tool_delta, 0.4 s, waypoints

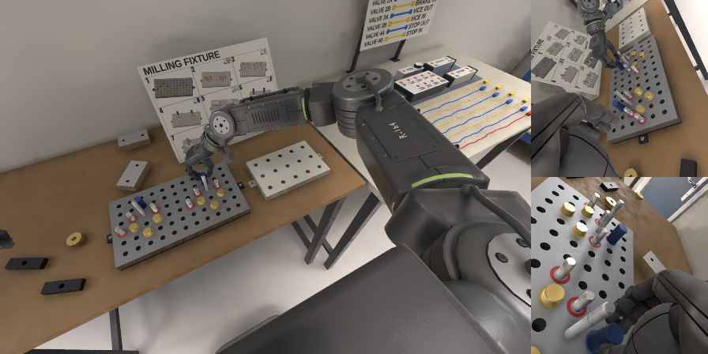R -181 519 409, 0 100 0, -99 0 -12, 17, tips 12 24 104, 21 54 105, 5 54 105, -8 36 47, -18 35 43. L -469 373 108, 0 100 0, -62 0 -78, 81, tips 13 10 103, 18 -89 104, 3 -90 105, -11 -90 102, -24 -88 86. Base. Camera 582, 0 79 61, 100 0 0

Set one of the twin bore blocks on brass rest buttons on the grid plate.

R507438440500500500507t500496500i500502500m500504500r500500501l500500502 L500500500501500499500 B500499500
